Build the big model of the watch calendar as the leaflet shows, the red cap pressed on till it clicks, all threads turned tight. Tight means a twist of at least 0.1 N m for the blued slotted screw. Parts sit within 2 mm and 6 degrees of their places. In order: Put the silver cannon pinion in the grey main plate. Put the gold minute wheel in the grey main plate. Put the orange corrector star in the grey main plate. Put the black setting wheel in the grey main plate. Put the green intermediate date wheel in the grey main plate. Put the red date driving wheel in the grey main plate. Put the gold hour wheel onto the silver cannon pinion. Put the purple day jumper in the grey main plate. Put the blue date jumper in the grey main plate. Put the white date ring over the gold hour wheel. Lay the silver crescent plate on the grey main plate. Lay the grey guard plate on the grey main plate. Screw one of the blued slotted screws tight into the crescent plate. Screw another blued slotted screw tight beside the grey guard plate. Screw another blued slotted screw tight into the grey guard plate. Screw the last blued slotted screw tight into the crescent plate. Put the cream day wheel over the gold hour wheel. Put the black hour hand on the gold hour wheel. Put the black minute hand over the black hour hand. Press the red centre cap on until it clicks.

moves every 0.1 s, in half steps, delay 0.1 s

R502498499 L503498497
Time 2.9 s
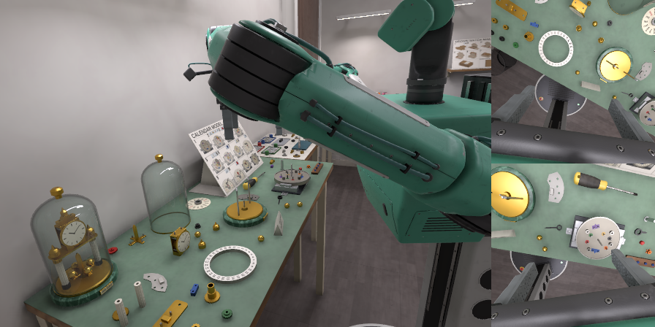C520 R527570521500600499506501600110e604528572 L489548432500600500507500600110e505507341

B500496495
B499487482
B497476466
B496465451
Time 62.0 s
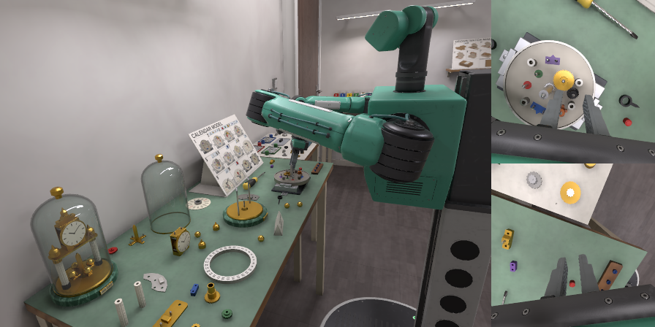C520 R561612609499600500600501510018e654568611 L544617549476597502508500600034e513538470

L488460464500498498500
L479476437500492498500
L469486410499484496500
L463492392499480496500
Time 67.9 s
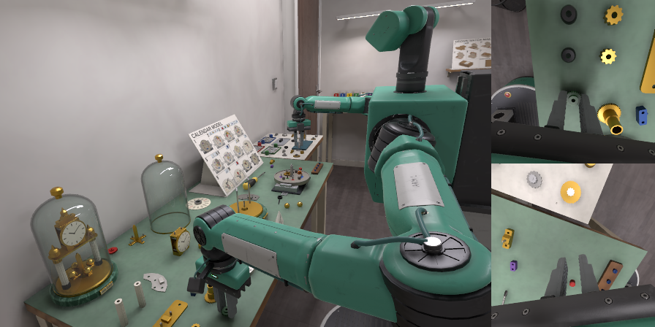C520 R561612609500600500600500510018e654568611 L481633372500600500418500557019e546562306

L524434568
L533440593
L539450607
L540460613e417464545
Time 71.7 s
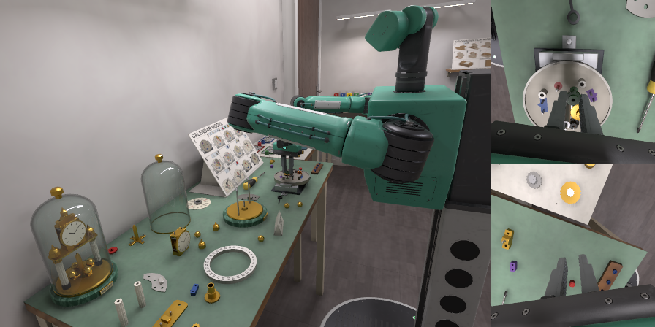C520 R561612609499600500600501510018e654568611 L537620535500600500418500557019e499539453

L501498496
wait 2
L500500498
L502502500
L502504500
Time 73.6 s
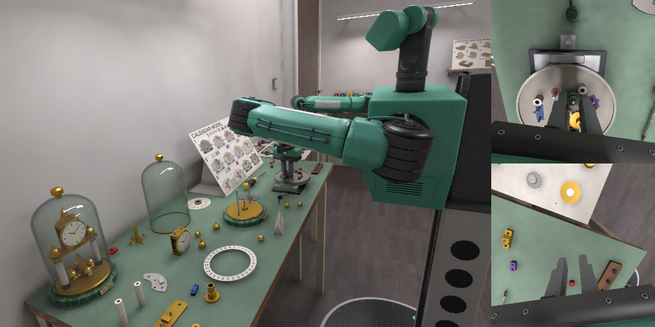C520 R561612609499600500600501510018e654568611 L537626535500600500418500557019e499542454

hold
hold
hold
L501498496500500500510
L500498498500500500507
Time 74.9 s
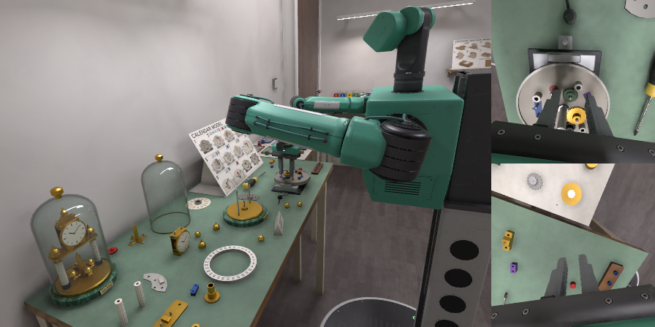C520 R560613610500600499600500510018e654568611 L536622535498600502417497555036e499540452

L510490486502500500500
R511482480 L512490484499502498500 B499500500
L503500497499502498493
L491512512495500497500
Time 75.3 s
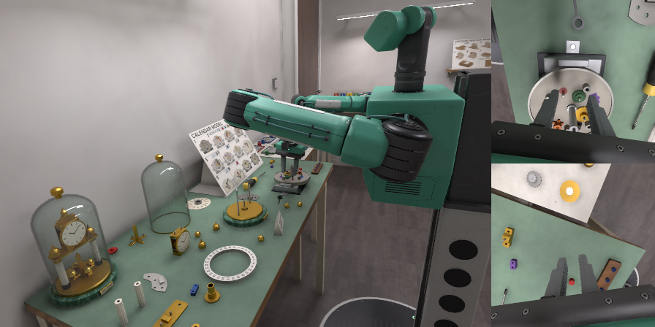C520 R562610607499600501600501510018e655567611 L538620531494599508417491554042e497536449

hold
L497502503
L504478493497500495500
L507454489493500488500
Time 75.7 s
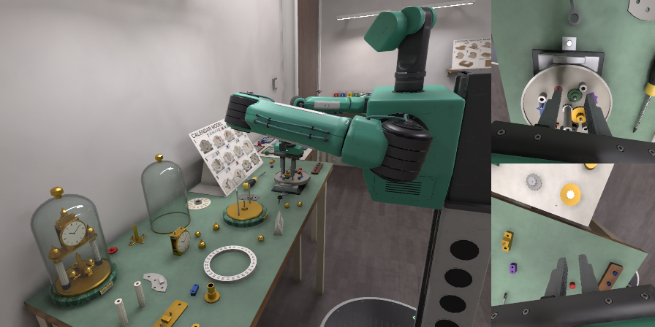C520 R561613610500600500600500509018e654568611 L537621533497600505417495555034e498538451

L511438497
L515428506497500495508
L508428483
L493440447
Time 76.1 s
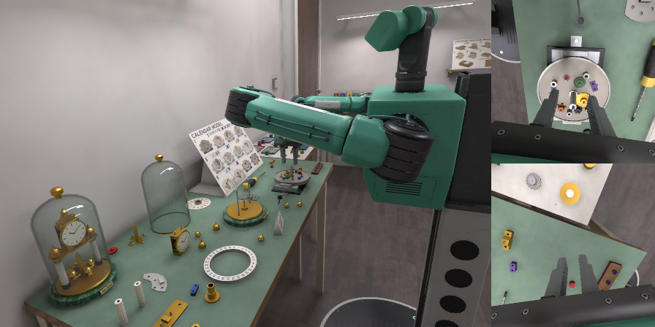C520 R561612610499600500600501509018e654568611 L540607533503600501416502555042e498534450

L470454414500502500500
L451464397498506501500
L440474392498508501500e468482395
L436480393495512503500
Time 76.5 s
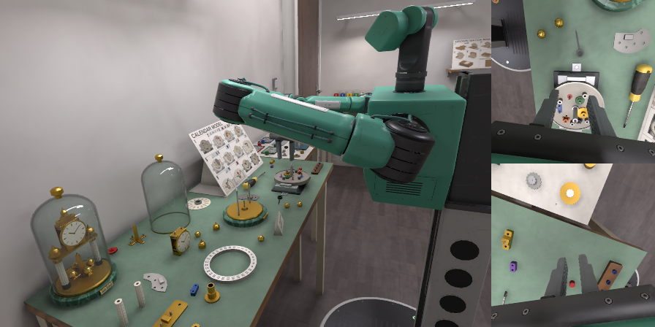C520 R561612609499600500600501509018e654568611 L532598515502600501418501557042e492528434

L431486394495514503500
L427490397495516503500
L422494400495516505500
L417496403493516504500e495504402
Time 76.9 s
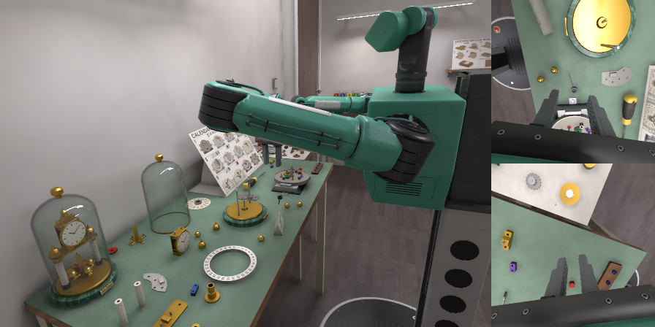C520 R561612610499600500600501509018e655568611 L516595493500600498425501566042e487527409

L414498407495514505500e501506403
L413502410495514505500e503514404
L410506414495514505500e507518415
L405508417495514505500e510520420
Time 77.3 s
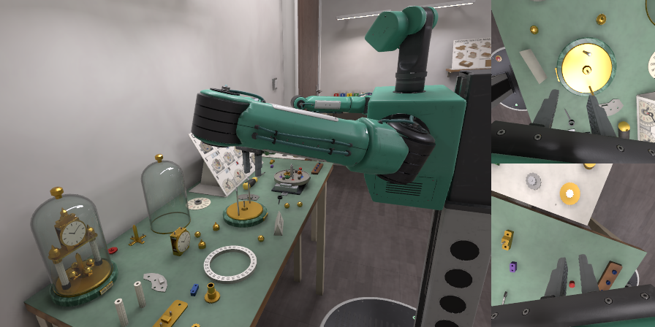C520 R561612610499600500600501509018e655568611 L497596474496600494432501574042e487529387

L402510420497516505500e512522429
L401512424497516505500e512524435
L398514429497514505500e511522447
L397518435497514505500e510518461
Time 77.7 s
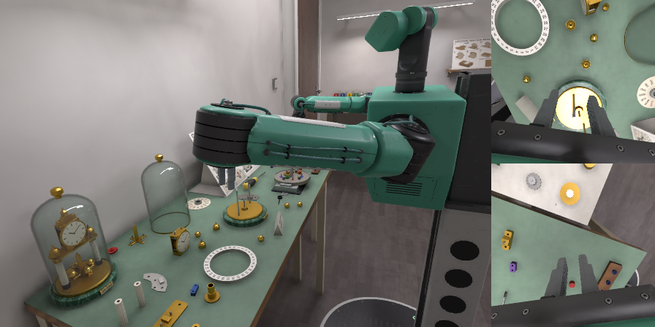C520 R561612610499600500600501509018e655568611 L476598457492599493441501581042e489533370

L393520441497514505500
L392522446496516507500
L388526452496516507500
L387530456496514507500
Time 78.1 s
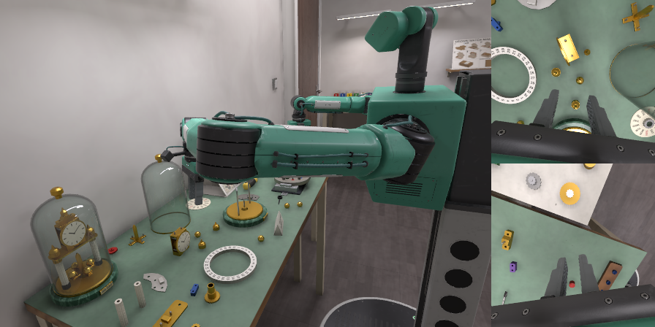C520 R561612609499600500600501509018e655568611 L452603445488599491451502587042e491538362

L387532464498514508500
L386534470499514506500
L384536477499516506500e481520543
L384538486498516508500
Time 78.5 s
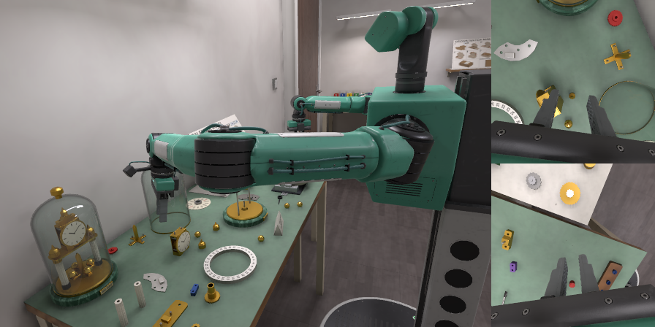C520 R561612609499600500600501509018e655568611 L427611437484598491460502592042e489543365

L386540492498514508500
L387546499498514508500
L394548505500510506500
L403548511501504504500
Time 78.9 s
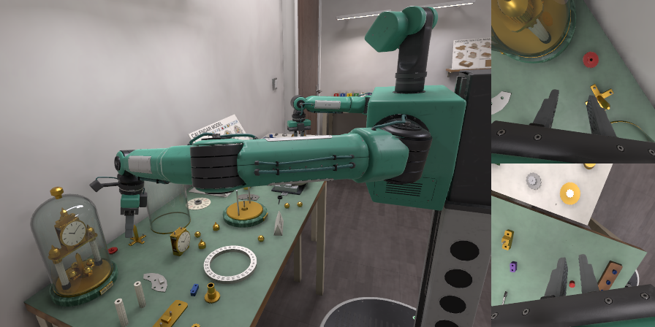C520 R561612609499600500600501509018e655568611 L399622435479597491470502596042e483552382

L425544512
L453536513
L477520509
L495506505
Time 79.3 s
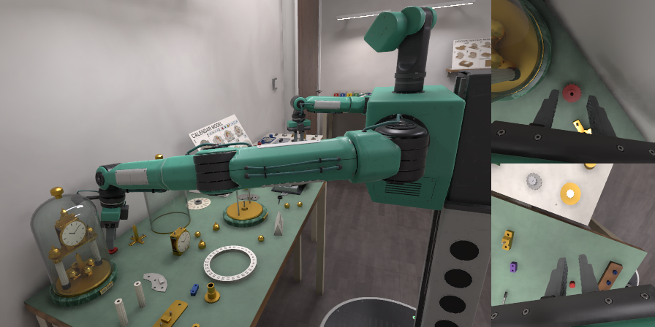C520 R561612610500600500600500509018e655568611 L387629437478597491471502596042e482560397

hold
hold
hold
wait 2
L504500499
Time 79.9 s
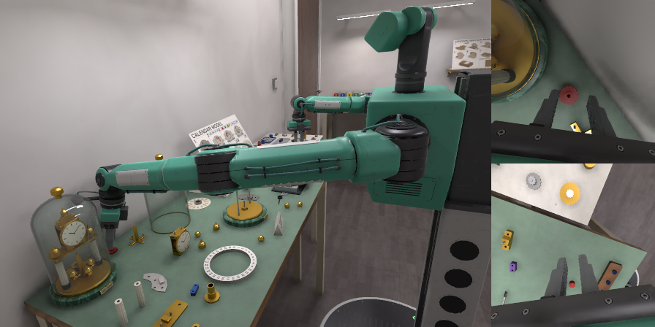C520 R561612610499600500600501509018e655568611 L387630437477597492471501596042e482561400

hold
hold
L506502493
L509506490502502500500
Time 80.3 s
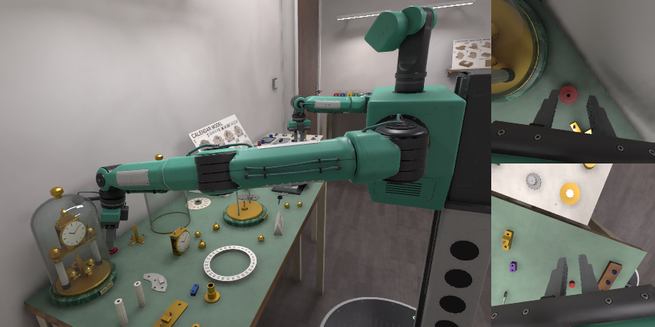C520 R561612610499600500600501509018e655568611 L387630438477597492471501596042e482561400

L509506490
L506508493
L503516495
L503522497
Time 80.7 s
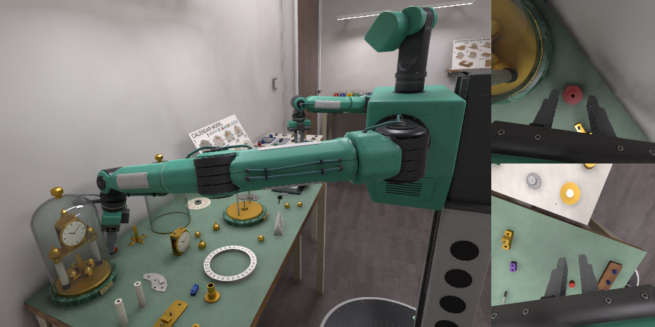C520 R561612609499600500600501509018e655568611 L388632436477597493472501596042e482562396

L502516499
hold
hold
L504498499502500500460
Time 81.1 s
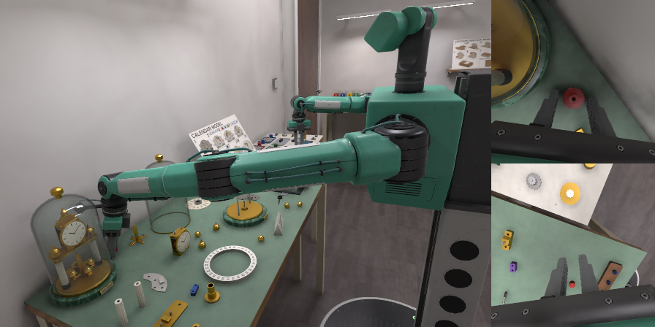C520 R561612610499600500600501509018e655568611 L388635436477597493472501596042e482563397

L502498499502500500460
L503498497500500500470
L502500499
hold
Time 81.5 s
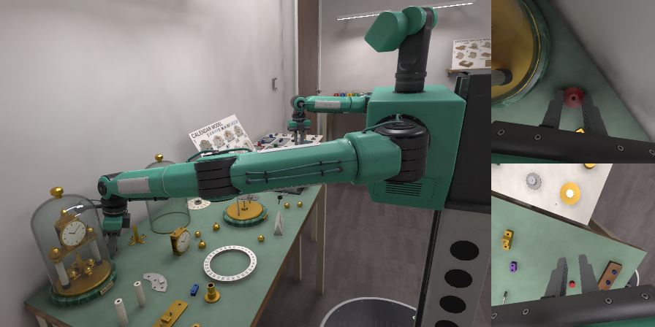C520 R561612609499600500600501509018e655568611 L388635436477597493472500596028e482563396

hold
hold
hold
L511480497
L521460497
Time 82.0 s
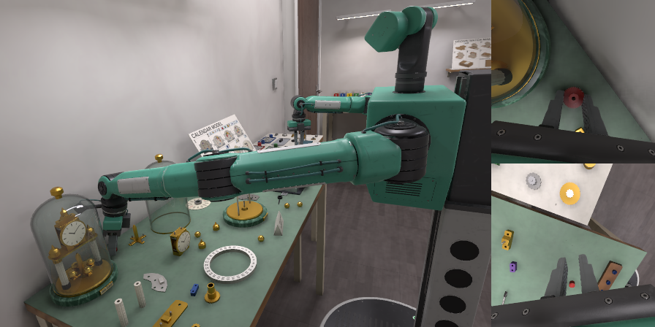C520 R561612610499600500600501509018e655568611 L388635436477597493472500596028e482563397

L543442492500502500500
L568436490500506500500
L588430493502512499500e516444411
L599430498500514498500
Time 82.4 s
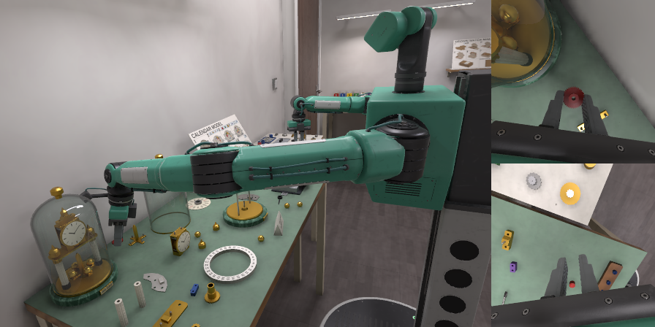C520 R561612610499600500600501509018e655568611 L397625435476597493474500596028e483554382

L606432506500514498500
L608436514500516498500
L610442523500516498500
L610446529500516498500
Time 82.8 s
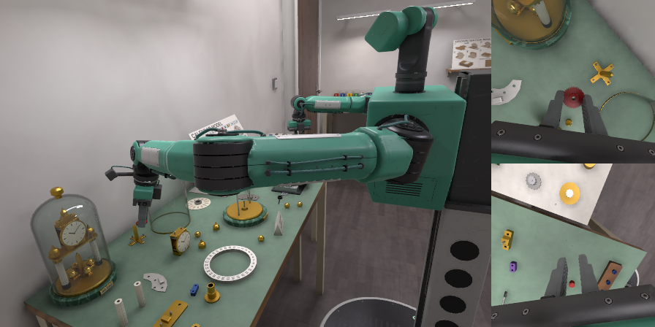C520 R561612609499600500600501509018e655568611 L419611436476597496484500599028e489544365

L610452538500516498500
L611456544500516498500e508474494
L609462550500516498500e502474507
L608466554500516498500e498476516
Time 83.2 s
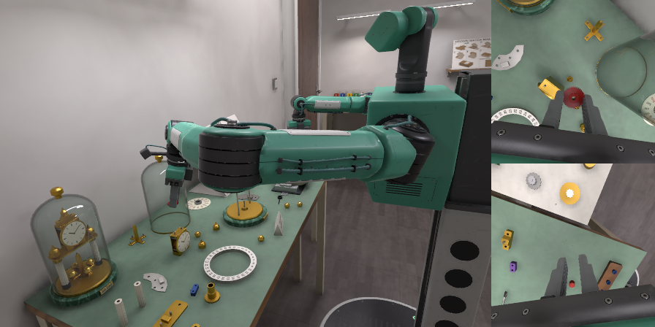C520 R561612609499600500600501509018e655568611 L442600444476597499496500600028e493539359

L607472559498516500500e493476529
L605474565500516500500
L602480571500516498500
L599484574500516498500
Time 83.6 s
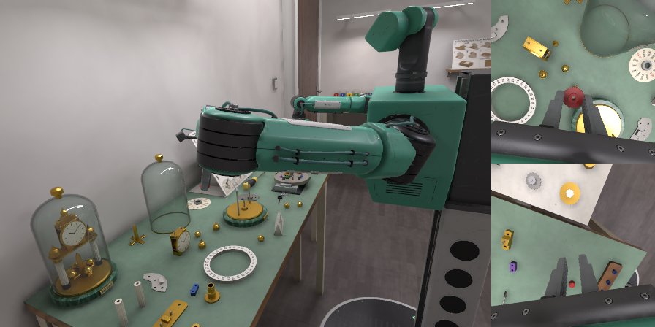C520 R561612610500600500600500509018e654568611 L468594459476597502509500600028e491532366

L598490578500516498500e483474576
L598494578500516500500
L593496581500516500500
L591500582500516498500
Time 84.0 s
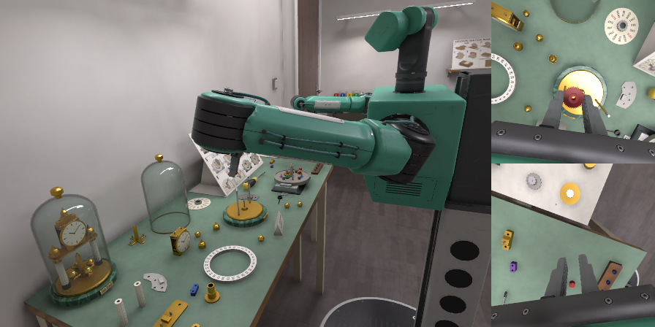C520 R561612610499600500600501509018e654568611 L486592473476597504520501598028e489528379

L588504584502516499500
L588508586502516500500e500488609
L586512587500516500500e507488615
L583514589500514500500
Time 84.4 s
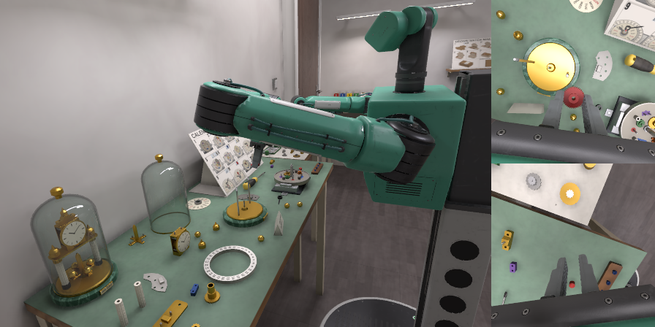C520 R561612610500600500600500509018e654568611 L506593492477597507531500595028e487525401

L581518588502514499500
L579524588502512499500
L578528585
L578532583502502500500
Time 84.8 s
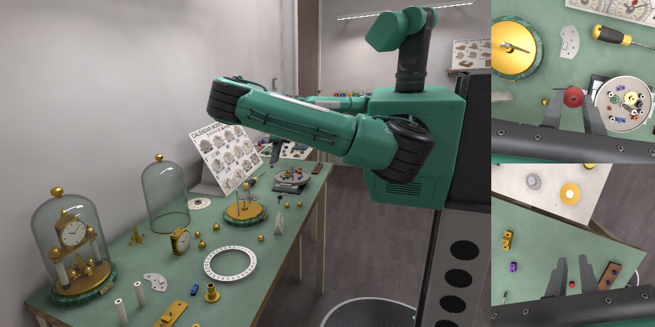C520 R561612610499600500600501509018e654568611 L523598512478597509541500591028e491526427

L576538575
L568544558e538520586
L546554530
L525560506
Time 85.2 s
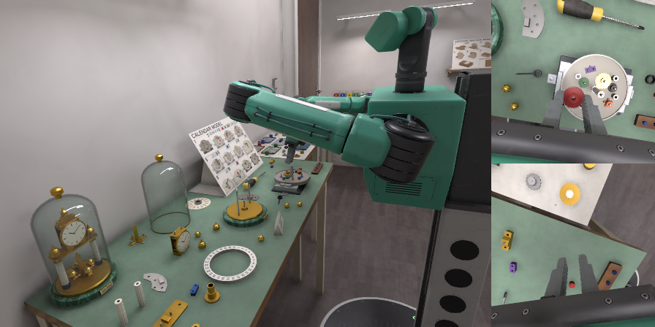C520 R561612610499600500600501509018e654568611 L539606529478597509541500591028e499531449

L509556496
L503544495
L501524496
hold
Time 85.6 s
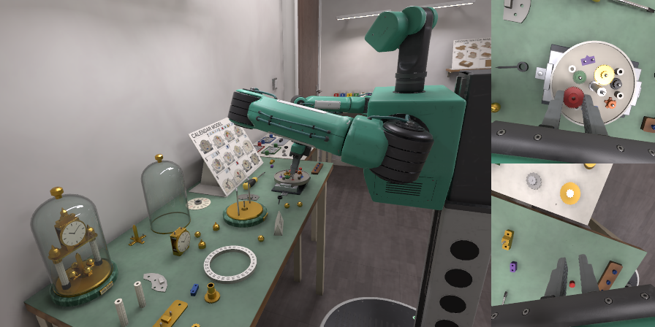C520 R561612609499600500600501509018e654568611 L543619530478597510541500591028e500537454

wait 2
L500498498
hold
L500498498
L499498498
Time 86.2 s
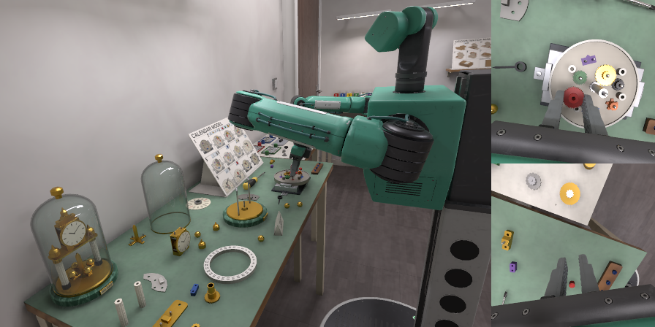C520 R561612610499600500600501509018e654568611 L543619530478597510541500591028e500537454

hold
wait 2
L503500497
L503504497
L501508496
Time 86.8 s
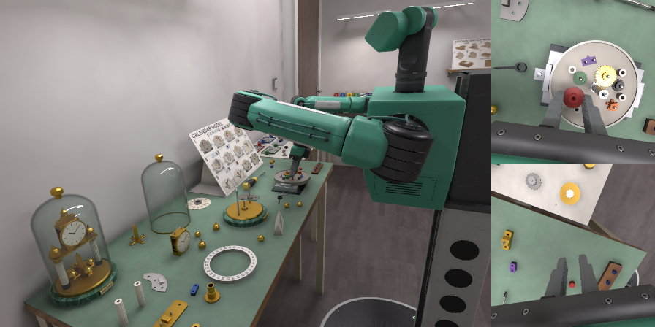C520 R561612610499600500600501509018e654568611 L543620530478597510541500591028e500537454

L499508498
L496508499
L498506500
L501508496
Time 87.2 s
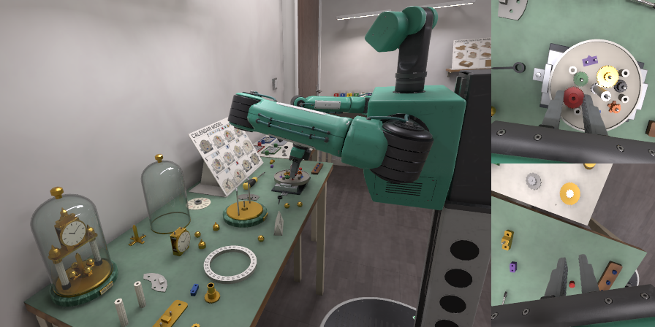C520 R561612610499600500600501509018e654568611 L542622530479597510541500591028e500539454

L501510496
L501510496
L501510496
L501510496
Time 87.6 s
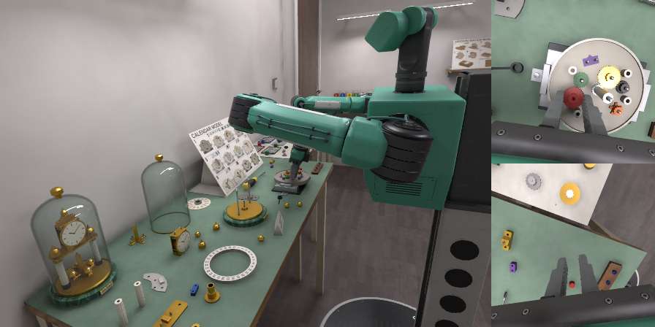C520 R561612610499600500600501509018e654568611 L542624530478597510541500591028e500540455

L501510496
L501508496
hold
hold
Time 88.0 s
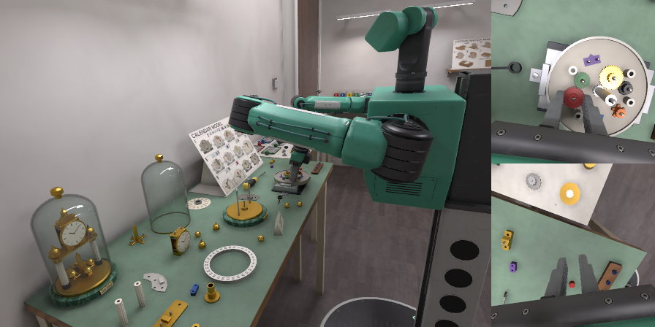C520 R561612610499600500600501509018e654568611 L542626530478597510541500591028e500541455

L500498498
hold
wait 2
L501498496500500500510
L501498496500500500506
